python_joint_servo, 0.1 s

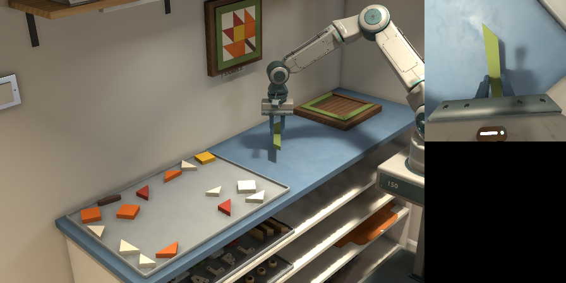R joints -68 -50 -126 97 -47 58 99, 195 -519 77, 0 0 -100, 65 -76 0, 24. Torso joints 442. Base. Camera 1543 626 918, -60 -67 -44, -73 69 -5
arm.servo_j([-1.193, -0.868, -2.194, 1.697, -0.814, 1.017, 1.726])
arm.gripper.move(0.024)
torso.move(0.442)
base.move(0.000, 0.000, 0.000)

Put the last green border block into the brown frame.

arm.servo_j([-1.017, -0.879, -2.143, 1.733, -0.855, 1.027, 1.418])
arm.gripper.move(0.020)
